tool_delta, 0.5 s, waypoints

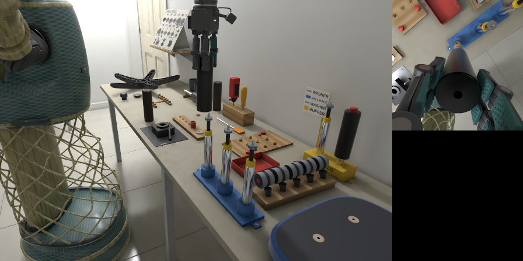R 26 150 821, -1 100 1, -42 0 -91, 46. Base. Camera 561, 0 42 91, 100 0 0

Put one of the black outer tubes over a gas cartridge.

R514496637500500500491
